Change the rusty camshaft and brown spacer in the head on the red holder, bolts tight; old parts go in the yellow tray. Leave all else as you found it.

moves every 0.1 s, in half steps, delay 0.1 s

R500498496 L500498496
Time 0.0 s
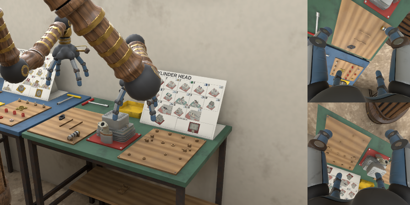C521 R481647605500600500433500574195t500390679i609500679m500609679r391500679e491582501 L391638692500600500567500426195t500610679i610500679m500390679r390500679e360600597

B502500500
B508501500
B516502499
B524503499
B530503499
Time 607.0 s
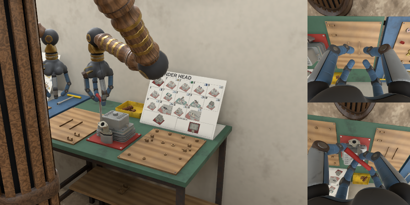C521 R438646640500600499447500585103t500439678i515500678m500561678r487500678e503580558 L377654677500600500404500472046t500533679i533500679m500467679r467500679e296520656

R500498496500408500500
R500496496500410502500e526458530
R500496496500410502500
R500496496500410502500
R500498496500428500500
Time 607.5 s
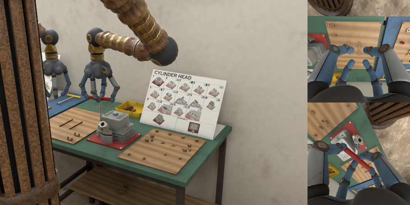C521 R438646640500600500401500513103t500439678i515500678m500561678r487500678e510570564 L377654677500600500404500472046t500533679i533500679m500467679r467500679e296520656

R500500498500464500500
R498504498
R500506496
R500506496
hold
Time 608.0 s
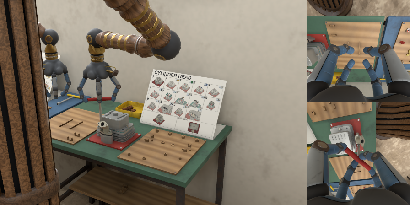C521 R438647640500600500401500488103t500439678i515500678m500561678r487500678e511568565 L377654676500600500404500472046t500533679i533500679m500467679r467500679e296520656

hold
R502496496
R502490496
R500490498
R500494498
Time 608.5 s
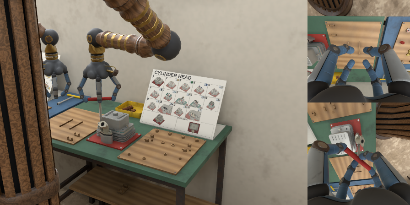C521 R438646640500600500401500488103t500439678i515500678m500561678r487500678e511568565 L377654677500600500404500472046t500533679i533500679m500467679r467500679e296520656

hold
hold
R502500496
R502502498
R500504498
R500506496
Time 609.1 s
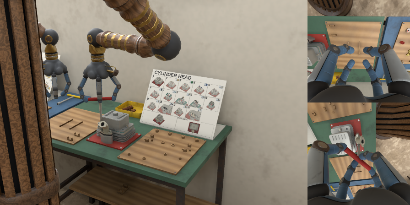C521 R438647640500600500401500488103t500439678i515500678m500561678r487500678e511568565 L377654676500600500404500472046t500533679i533500679m500467679r467500679e296520656

hold
hold
hold
R500500496500542500500e490512496
R500500496500586500500
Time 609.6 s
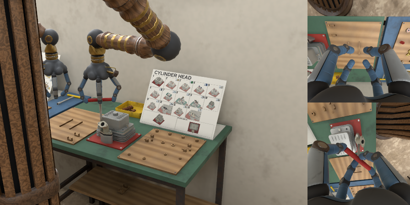C521 R438648640500600500400500501103t500439678i515500678m500561678r487500678e510570564 L377654676500600500404500472046t500533679i533500679m500467679r467500679e296520656

R500500496500600500500
R500500498500600500500
R500500498502600498500e466536481
R498500496502600498500
R498500496500600500500
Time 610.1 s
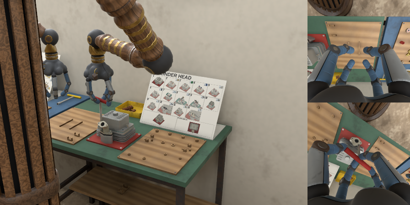C521 R438648640500600500445500583103t500439678i515500678m500561678r487500678e502582557 L377654676500600500404500472046t500533679i533500679m500467679r467500679e296520656

R500498496500600500500e462532481
R502498496502600498500
R500500496502600498500
R500500496500600500500e462522487
R500500496500600500500
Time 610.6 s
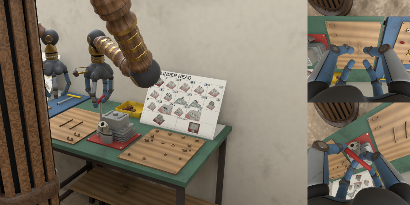C521 R438648640500600500537500593103t500439678i515500678m500561678r487500678e491591550 L377654676500600500404500472046t500533679i533500679m500467679r467500679e296520656

R500500496500600500500
R500498496502594498500
R500500496500558498500e482506496
R500500498500520500500
hold
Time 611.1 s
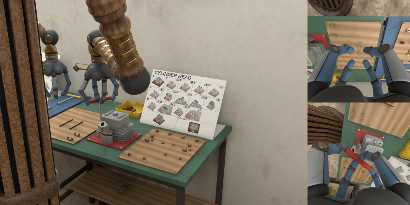C521 R438648640500600500585500552103t500439678i515499678m501561678r487500678e484594547 L377654676500600500404500472046t500533679i533500679m500467679r467500679e296520657

hold
R500498496502488500500
R500496496502478500500
R500490498500486500500
R500484498500496500500
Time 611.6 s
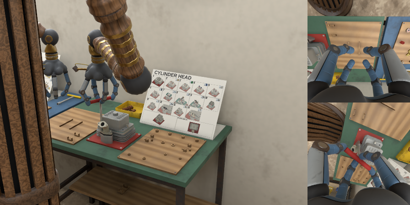C521 R439647640500600500580500560103t500439678i515500678m500561678r487500678e485594547 L377654676500600500404500472046t500533679i533500679m500467679r467500679e296520657

R500478498
R498474496500492500500
R498472496500454500500e522480524
R498472498500414500500e538470531
R502468500500396500500e545464535
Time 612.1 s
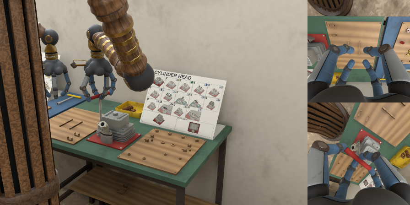C521 R438641640500600500554500584103t500439678i515500678m500561678r487500678e490590551 L377654676500600500404500472046t500533679i533500679m500467679r467500679e296520657

R500464498500390500500e547458537
R500460498500388500500e547452541
R500460496498388500500e547448541
R506466492498392500500e549450535
R514474490498394500500e550452525
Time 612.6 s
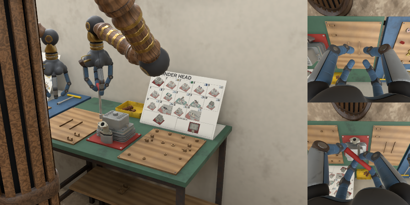C521 R438632640501600500453500588103t500439678i515500678m500561678r487500678e504579559 L377654677500600500404500472046t500533679i533500679m500467679r467500679e296520656

R522482486500396500500e550454517
R526486484500398502500e552454511
R526490482498400500500
R524496484498400500500
R522502486498400500500
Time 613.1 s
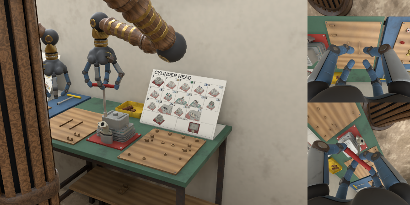C521 R445629636500600501400500509103t500439678i515500678m500561678r487500678e518567561 L377654676500600500404500472046t500533679i533500679m500467679r467500679e296520656

R518508488498400500500
R516512488500400500500e532452516
R514514490500398500500
R512516492500400500500
R508520494500402500500
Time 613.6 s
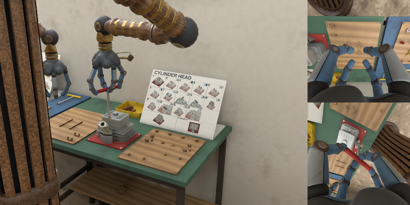C521 R449634634501600500437501422103t500439678i515500678m500561678r487500678e527555564 L377654676500600500404500472046t500533679i533500679m500467679r467500679e296520656

R502522494500402500500
R500522496498404502500
R500520498500404500500e500464524
R500518498500404500500e500462524
R500516496500404502500e498466522
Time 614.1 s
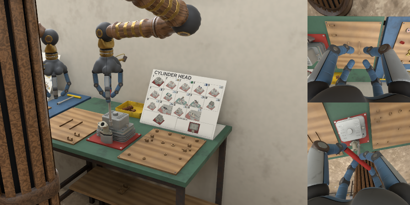C521 R449640633501600500526499403103t500439678i515500678m500561678r487500678e528545570 L377654677500600500404500472046t500533679i533500679m500467679r467500679e296520656

R500514498500414502500e498472518
R500514498502450500500e494488512
R500514496500484500500e494502504
R500508496e494508500
R500504496e496504500
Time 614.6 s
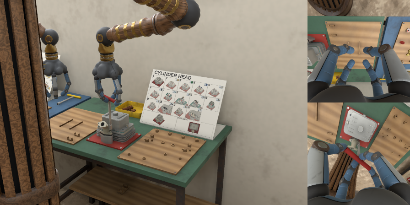C521 R449645633500600499563499422103t500439678i515500678m500561678r487500678e527542572 L377654676500600500404500472046t500533679i533500679m500467679r467500679e296520656

R500500496502502500500e498500502
hold
hold
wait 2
R500500498
R500506496
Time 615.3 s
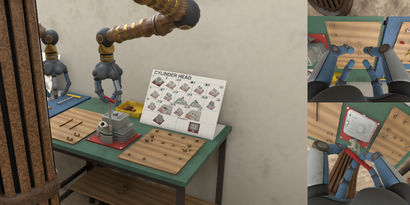C521 R449645633500600500562500422103t500439678i515500678m500561678r487500678e528542572 L377654677500600500404500472046t500533679i533500679m500467679r467500679e296520656

R500508496
R500504496t501530491m500459486r531500477
hold
R498504496
hold
R500502496
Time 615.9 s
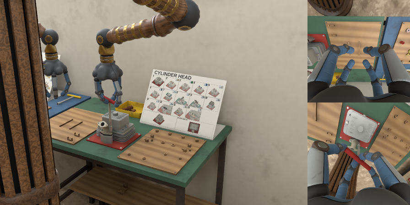C521 R449646633500600500562500422103t500439678i514500678m500561678r487500678e527543572 L377654676500600500404500472046t500533679i533500679m500467679r467500679e296520656

R500496496
R500490496500504500500
R500490498500532500500
R500494498500562502500
R500498496500574502500
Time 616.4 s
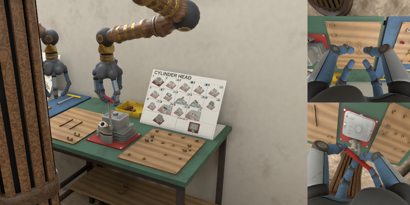C521 R449645634500600500541500409103t500439678i514500678m500561678r487500678e528546570 L377654677500600500404500472046t500533679i533500679m500467679r467500679e296520656

R500498496500574500500
R498498496500574498500e490528490
R498498496500570498500
R500498498500542500500
hold
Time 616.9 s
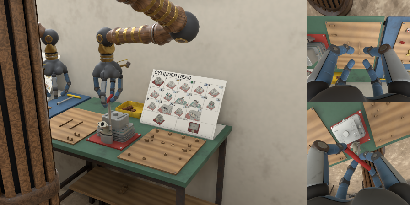C521 R449645633499600499481499402103t500439678i514500678m500561678r487500678e526554566 L377654677500600500404500472046t500533679i533500679m500467679r467500679e296520656

R500498498502500498500
hold
R498496496500500500500
hold
hold
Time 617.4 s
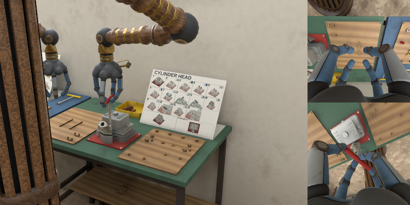C521 R449645633500600500480500402103t500439678i514500678m500561678r487500678e526554566 L377654677500600500404500472046t500533679i533500679m500467679r467500679e296520656

R500500498
hold
R500504498
R500508498
hold
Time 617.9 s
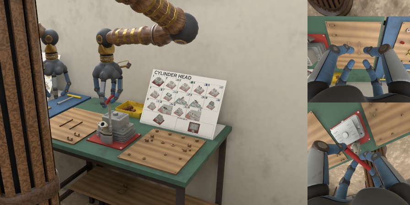C521 R449646634500600500480500402103t500439678i514500678m500561678r487500678e526554566 L377654676500600500404500472046t500533679i533500679m500467679r467500679e296520656

hold
hold
R500500496502544500500
R500500498502588500500
R500500498500600500500e482546476
R500498498500600500500
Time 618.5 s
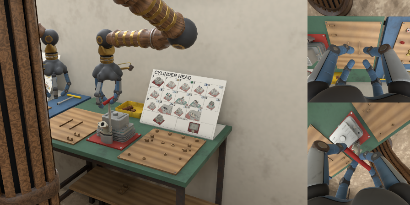C521 R449647634499600500441500419103t500439678i514500678m500561678r487500678e523562562 L377654677500600500404500472046t500533679i533500679m500467679r467500679e296520656

R500498498500600500500
R500500498500600500500
R500500496500600498500e470544476
R500498496500600498500
R500498498500600500500
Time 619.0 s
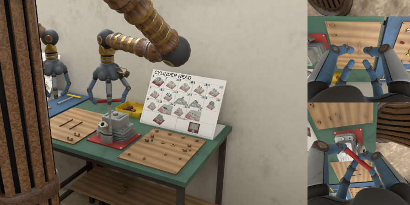C521 R449647634500600500400500503103t500439678i514500678m500561678r487500678e516575553 L377654676500600500404500472046t500533679i533500679m500467679r467500679e296520656

R500498498500600500500
R500498496500600498500e462540479
R500500496500600498500
R500500496500600500500
R500498496502600500500e456534479
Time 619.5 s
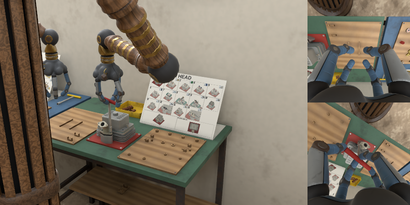C521 R450647634499600499446500584103t500439678i514500678m500561678r487500678e504588546 L377654676500600500404500472046t500533679i533500679m500467679r467500679e296520656

R500498496502600498500
R500498496500600498500
R500498496500600500500e456524485
R500500496502600498500
R500498496502600498500
